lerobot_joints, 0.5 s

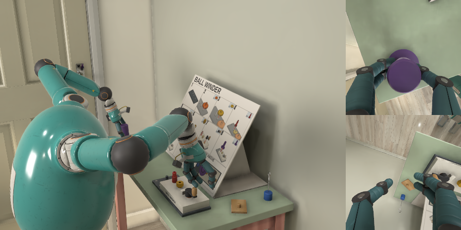R joints 106 99 -83 131 -87 79 117, 390 -322 1068, 30 -7 -95, -44 87 -21, 44, tips 0 -31 146, 12 30 147, -12 30 147. L joints 81 133 -101 130 -82 40 -96, 273 486 942, 34 -9 -94, -26 -97 0, 37, tips 0 28 146, 12 -25 147, -12 -27 147. Torso joints 480. Base. Camera -35 -1433 1722, 27 90 -33, 96 -29 -3
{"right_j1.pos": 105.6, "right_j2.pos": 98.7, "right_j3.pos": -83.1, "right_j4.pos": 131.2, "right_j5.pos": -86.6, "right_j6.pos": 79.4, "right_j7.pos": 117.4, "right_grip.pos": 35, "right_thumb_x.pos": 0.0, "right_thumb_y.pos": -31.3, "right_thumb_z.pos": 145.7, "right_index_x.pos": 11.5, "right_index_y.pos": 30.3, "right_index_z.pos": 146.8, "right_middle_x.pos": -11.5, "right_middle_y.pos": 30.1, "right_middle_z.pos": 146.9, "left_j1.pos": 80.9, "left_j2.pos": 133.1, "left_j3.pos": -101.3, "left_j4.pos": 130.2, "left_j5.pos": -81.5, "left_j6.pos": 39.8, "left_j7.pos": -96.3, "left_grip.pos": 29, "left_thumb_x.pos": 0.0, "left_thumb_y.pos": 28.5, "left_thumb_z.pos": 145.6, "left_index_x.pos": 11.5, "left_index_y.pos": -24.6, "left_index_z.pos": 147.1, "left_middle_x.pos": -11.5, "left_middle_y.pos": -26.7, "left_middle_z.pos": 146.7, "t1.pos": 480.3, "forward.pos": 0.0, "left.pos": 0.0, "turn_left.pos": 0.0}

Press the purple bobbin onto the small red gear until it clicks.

{"right_j1.pos": 105.6, "right_j2.pos": 98.8, "right_j3.pos": -83.0, "right_j4.pos": 131.2, "right_j5.pos": -86.6, "right_j6.pos": 79.4, "right_j7.pos": 117.4, "right_grip.pos": 35, "right_thumb_x.pos": 0.0, "right_thumb_y.pos": -31.1, "right_thumb_z.pos": 145.6, "right_index_x.pos": 11.5, "right_index_y.pos": 30.4, "right_index_z.pos": 146.7, "right_middle_x.pos": -11.5, "right_middle_y.pos": 30.2, "right_middle_z.pos": 146.8, "left_j1.pos": 81.9, "left_j2.pos": 135.1, "left_j3.pos": -97.5, "left_j4.pos": 130.9, "left_j5.pos": -78.3, "left_j6.pos": 44.3, "left_j7.pos": -97.7, "left_grip.pos": 15, "left_thumb_x.pos": 0.0, "left_thumb_y.pos": 3.6, "left_thumb_z.pos": 136.3, "left_index_x.pos": 11.5, "left_index_y.pos": -6.5, "left_index_z.pos": 140.6, "left_middle_x.pos": -11.5, "left_middle_y.pos": -5.8, "left_middle_z.pos": 140.3, "t1.pos": 480.2, "forward.pos": -0.1, "left.pos": 0.1, "turn_left.pos": 0.0}
